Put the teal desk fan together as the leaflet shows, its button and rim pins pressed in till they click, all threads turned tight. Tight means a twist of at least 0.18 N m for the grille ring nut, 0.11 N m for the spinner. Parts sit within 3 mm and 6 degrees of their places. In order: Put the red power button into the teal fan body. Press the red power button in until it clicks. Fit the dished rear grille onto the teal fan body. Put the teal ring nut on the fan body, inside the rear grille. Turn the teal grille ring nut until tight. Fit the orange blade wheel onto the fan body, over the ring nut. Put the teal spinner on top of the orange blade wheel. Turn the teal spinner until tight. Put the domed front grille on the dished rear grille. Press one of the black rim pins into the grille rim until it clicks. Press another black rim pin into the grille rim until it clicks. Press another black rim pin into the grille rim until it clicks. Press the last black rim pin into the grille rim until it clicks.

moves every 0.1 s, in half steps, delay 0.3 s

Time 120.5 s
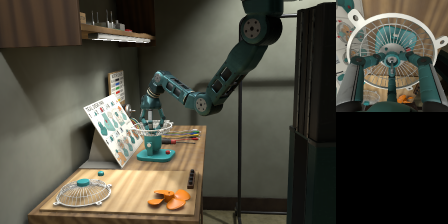C511 R481588617500600500583500444037t500473652i523514652m478513653e539551563

Rm498501500
Rt500499500m498501500
Rt500500501i499500500m501499500
Rt500506500i496497500m505497500
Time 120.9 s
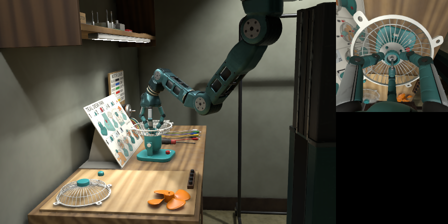C511 R481585617500600500583500445041t500471652i525515652m476514653e538551564

R500498500t500507500
R500498500500472500500i496497500m505497500
R500498500500428500500t500505500i496497500m504497500
R500498500500402500500i496497500
R499498501500394500500t500506498i493496497m508496497
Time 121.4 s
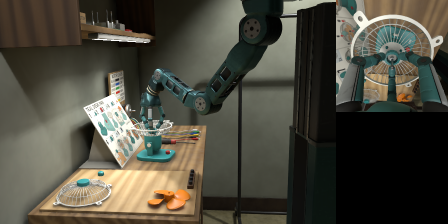C511 R481585617500600500583500445034t500475653i523513653m478512653e538551564

R500500503499392501500t500501500i498499500m501499500
R501500501499392501500
R500500500500392500500
R499500501500392500500
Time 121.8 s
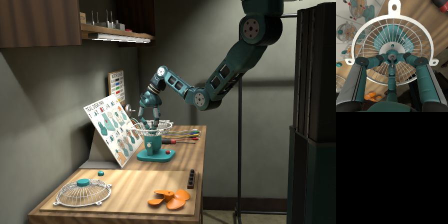C511 R481585617501600500600499507022t500481652i517510652m483510652e538546570

R497500500499420501500
R499500499499464501500
R500506500500494500500
R501512501
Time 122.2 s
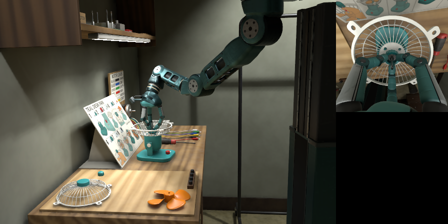C511 R481585617500600501563499578022t500481652i517510652m484509652e533533579

R503516500500530500500m499501500
R500516500501572499500
R500516500499600499500
R501514499497610500500m498501501
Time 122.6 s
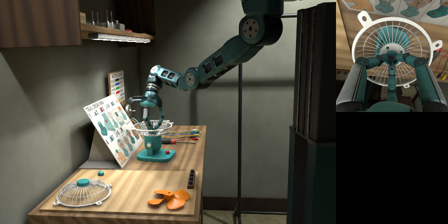C511 R481585617500600500550500587022t500481652i517510652m484509652e531529581

R500514497500612500500i502501501
R500514497500612500500i503502502m498501502
R499514496499612501500m497502502
R499514496499610501500
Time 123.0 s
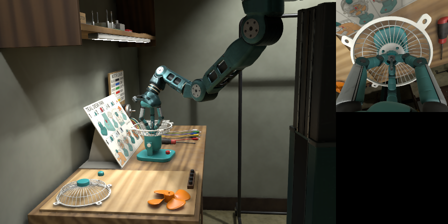C511 R481585618500600500592500539021t500480652i515509651m484509651e537542574

R497508497501580501500i504502502
R497502497501536501500m496502502
R497498497500482500500i504502502m496502503
R499498499500432500500i503502502
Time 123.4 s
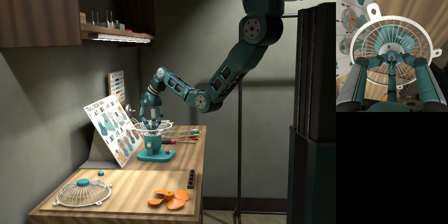C511 R481585618500600500591499459021t500481652i516509651m484509651e539550565

R501500501500402500500
R501500501499394501500m502499499
R500500503499392501500
R497500503499392501500i499499499
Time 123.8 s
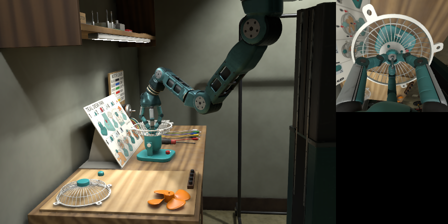C511 R481585617501600500594499467026t500480652i518511653m481511654e539550566

R497500500500390500500i498499499m501499499
R499500501500392500500i498499499
R500502500499420501500i498499499m502499499
R500510500
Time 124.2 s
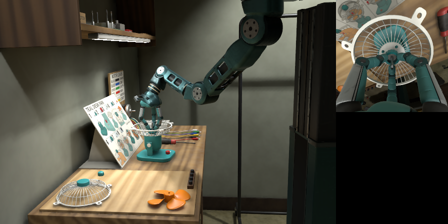C511 R481585617501600500593499537026t500480652i520511654m482511653e536541575

R500514500500522500500m503499499
R500514500501572499500m503498499
R499514499500600500500i499499500m503498499
R499514499500610500500
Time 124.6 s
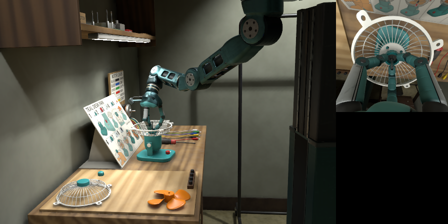C511 R481585617500600500550500586025t500480652i518511653m481511653e531529581

R499514499500612500500
R499514499500612500500i498499499m504498498
R499514499501612501500
R499514499501610501500
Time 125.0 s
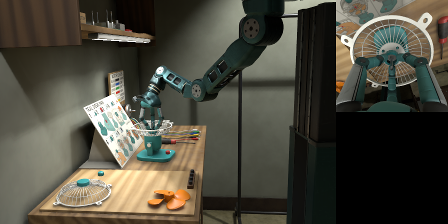C511 R481585618501600500592499539024t500480652i518510653m482511653e537542574

R497512500501582501500m505497499
R497512500501540501500
Rt500504498i493496497m507496497
Rt500510496i487492494m513493494
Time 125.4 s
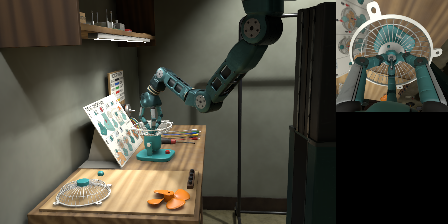C511 R481585617501600500591500459025t500480652i518510652m481511652e539550565

Rt500513494i483490491m516491491
R497506500i482490491m517490491
R497498500500498500500
R497496500500472500500
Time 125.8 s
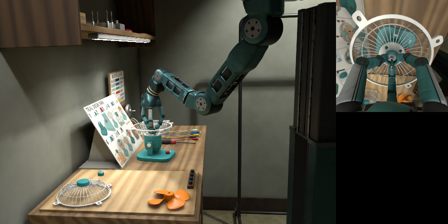C511 R481586617500600500583500445024t500481652i518511652m482510652e539551563

R497494500499430501500
R499494501499402501500t500512495i484491492m515491492
R499496501500394503500t500511495i485491492m514492492
R497496500500392503500t500510496i486492493m513493493
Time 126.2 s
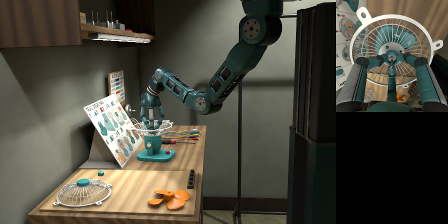C511 R481585617501600500591499459024t500481652i518510653m482510652e539551564

R497496500500392500500t500509496i488493494m512493494
R497496500500392500500t500508496i489493494m511494494
R497496500499392501500t500507497i490494495m510494495
R499500499499420501500m509495495
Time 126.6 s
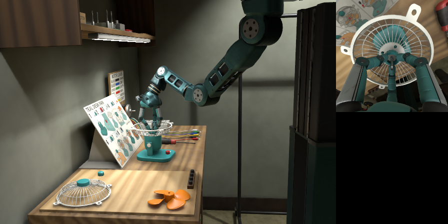C511 R481585617501600500593499537024t500481652i518510653m482510652e538544572

R499508499
R499512499500522500500
R499514499501572499500t500508497i489493495m511494495
R499514499501600499500t500510495i486492492m514492493
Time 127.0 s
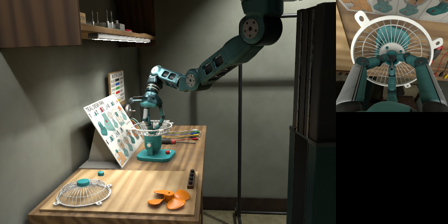C511 R481585618500600500551500586024t500481652i518510653m482511652e531530581

R499514499500610500500t500512494i484491491m516491492
R499514499499612501500
R499512499500612500500t500514494i481489490m519489490
R499512499500612500500t500516492i479488488m521488488
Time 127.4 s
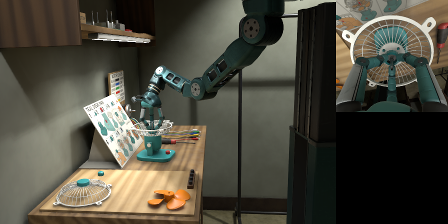C511 R481585618500600501582499557024t500481652i518510652m481511652e535539576

R499512499500610500500t500517492i478487487m522487487
R499508499501582501500t500516492m522488488
R497500500501538501500
R497496500500482500500
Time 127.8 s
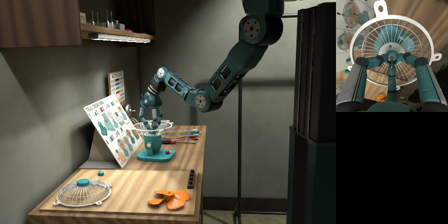C511 R481585617501600500595499469024t500481652i518510652m481511652e539549567

R499496499500432500500i479488488m521488488
R499496499501402501500
R499496499500394503500t500514493i480489489m519489489
R499496499499392501500
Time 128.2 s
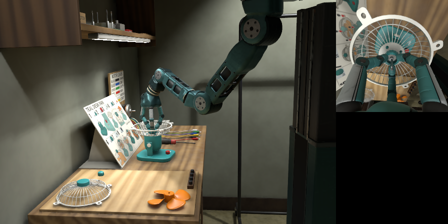C511 R481585617501600500591499459024t500481652i518510652m482511652e539550564

R499496499500392500500t500513494i482490490m518490490
R499496499500392500500
R499496499499392501500
R499502499499420501500m517490491
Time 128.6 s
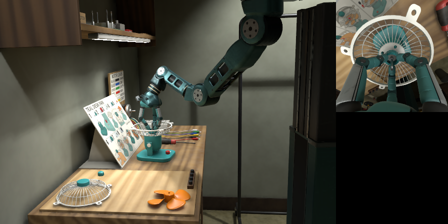C511 R481585618501600500593499537024t500481652i518510652m482511652e538544572

R499508499
R499512499500522500500
R499514499500572500500
R499514499500600500500
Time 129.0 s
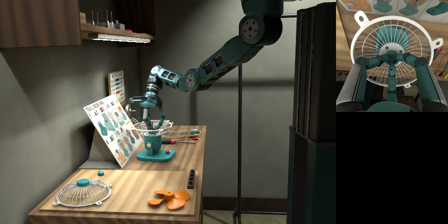C511 R481585618500600500551500586024t500481652i518510652m482511652e531530581

R499514499500610500500
R499514499500612500500
R499514499500612500500
R499514499500612500500
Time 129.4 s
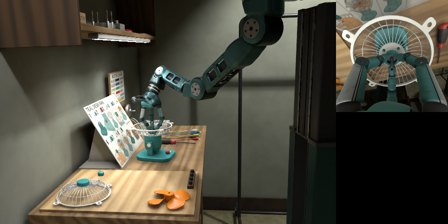C511 R481585618500600501582499557024t500481652i518510652m482511652e535538576

R499514499501612501500
R499508499501582501500
R499500499
R497498500500482500500
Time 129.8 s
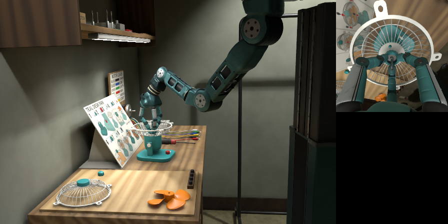C511 R481585617501600500595499468024t500481652i518510652m482511652e539549567

R499496499501432501500
R499496499500402503500
R499496499499394501500t500512494i483490491
R499498499500392500500m516491491
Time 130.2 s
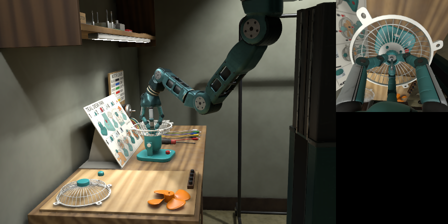C511 R481585617501600499591499459024t500481652i518510652m482511652e538550564

R499498499501392501500i484491491
R499498499499392501500t500512495m516491492
R500498500499392501500
R499502499499420501500
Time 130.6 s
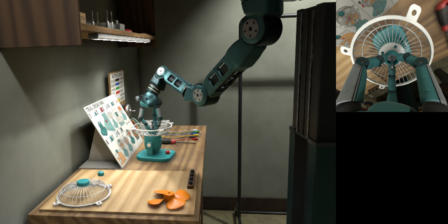C511 R481585617501600500596499527024t500481652i518510652m482511652e537544572

R499510499
R499514499500522500500t500511495i485491492m514492492
R499516499500572500500t500510495i486492493m514492493
R499516499500600500500t500509496m513493494
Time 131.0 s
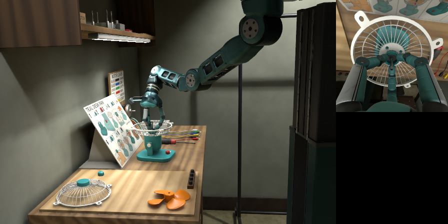C511 R481585618500600500551500586024t500481652i518510652m482511652e531530581

R499516499500610500500t500510496m514492493
R499516499500612500500t500512495i484491492m516491492
R499514499500612500500i483490491
R499514499500612500500i484491491
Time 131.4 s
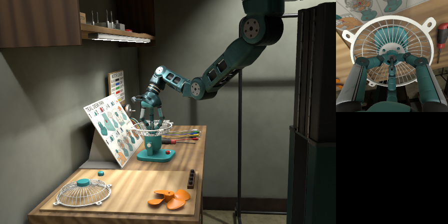C511 R481585618500600501587500548024t500481652i518510652m482511652e535538577

R499514499500612500500
R499514499501584501500
R497514500501538501500
hold
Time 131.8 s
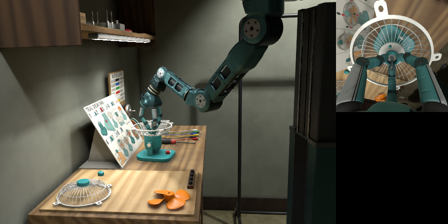C511 R481585617501600500595499468024t500481652i518510652m482511652e539549567

hold
R497506500500500500500
R497500500500492500500
R499498499500456500500
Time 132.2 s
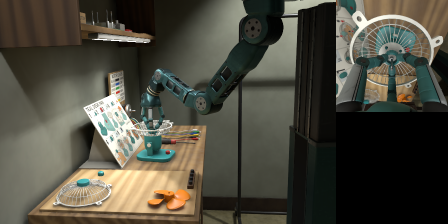C511 R481585617500600500583500445024t500481652i518510652m482511652e538551564

R499498499501416501500t500511495i485491492m515491492
R499498499500398503500
R499498499499394501500i486492493m514492493
R499498499500392500500t500510495
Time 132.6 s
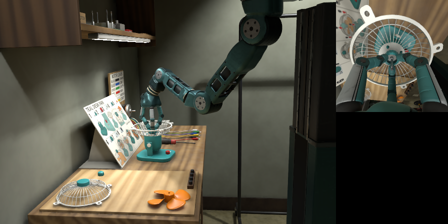C511 R481585617501600500591499458024t500481652i518510652m482511652e539550565

R499498499500392500500
R499498499499392501500
R499500499499400501500
R499506499499438501500t500511495i484491492m515491492
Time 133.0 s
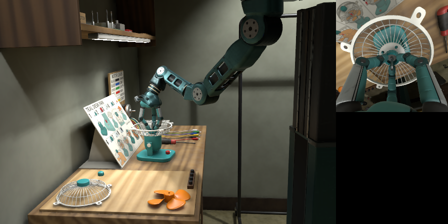C511 R481585617501600501589499545024t500481652i518510652m482511652e537543573

R499512499500488500500t500512495m516491492
R499516499501542499500
R499516499500586500500
R499516499500606500500
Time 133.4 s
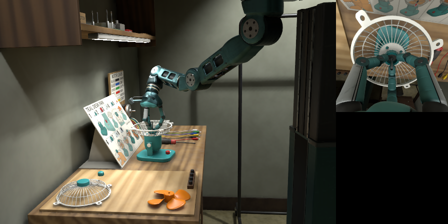C511 R481585618500600500551500586024t500481652i518510652m482511652e531529581

R499516499499612499500
R499516499500612500500
R499516499501612501500t500511495i485491492m515492492
R499516499501612501500
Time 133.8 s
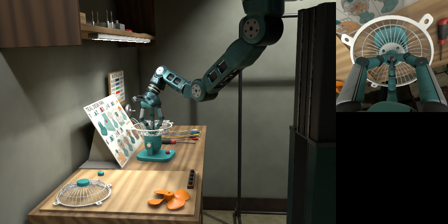C511 R481585617501600501591499541024t500481652i518510652m482511652e536540575

R499514499499604501500
R497508500499564501500
R497500500501516501500t500512494i483490491m516491491
R499498499501460501500
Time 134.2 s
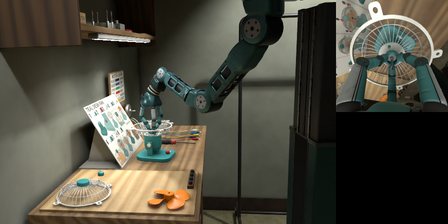C511 R481585617501600500596500470024t500481652i518510652m482511652e539549566

R499498499500418500500
R499498499500398500500
R499498499499392501500t500513494m517490491
R499498499499392501500i482489490m518490490
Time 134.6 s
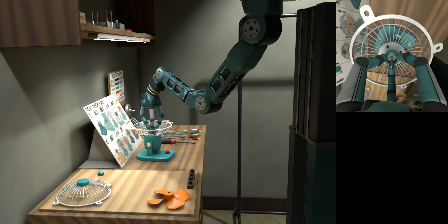C511 R481585617501600500594499466024t500481652i518510652m482511652e539550565

R499498499499392501500t500514494
R499500499499392501500
R499500499499400501500
R499506499500438500500t500512494i483490491m517490491
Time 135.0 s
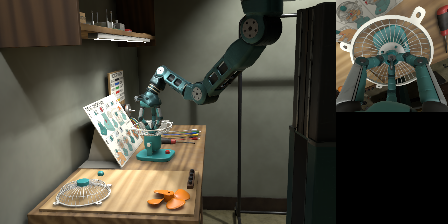C511 R481585617501600500590499544024t500481652i518510652m482511652e537543573

R499514499500486500500i484491492m516491492
R499516499500544500500t500510495i485491492m514492492
R499516499500586500500
R499516499499606499500t500512495i484491492m516491492
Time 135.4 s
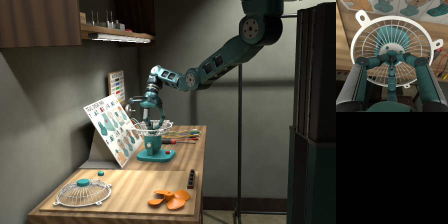C511 R481585618500600500551500586024t500481652i518510652m481511652e531529581

R499516499499612499500t500515493i480489489m520489489
R499516499500612500500t500517492i478487487m522487488
R499516499500612500500
R499516499500612500500t500516492
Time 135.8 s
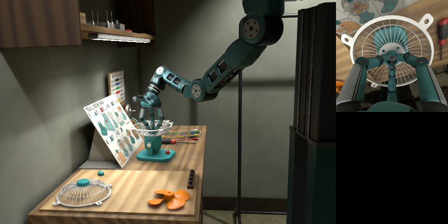C511 R481585617501600500591499541024t500481652i518510652m481511652e536540576

R499514499501604501500m521488488
R499508499501564501500i479488488
R497500500500516500500
R497500500500460500500
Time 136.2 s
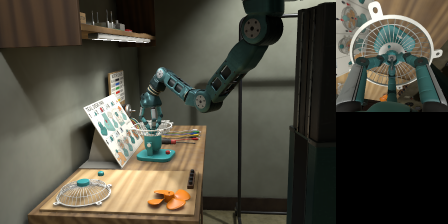C511 R481585617501600500596499470024t500481652i518510652m481511652e539549566

R499500499500418503500t500515493m520488489
R499500499500398503500
R499500499500392500500i480489489
R499500499500392500500t500514493m519489489
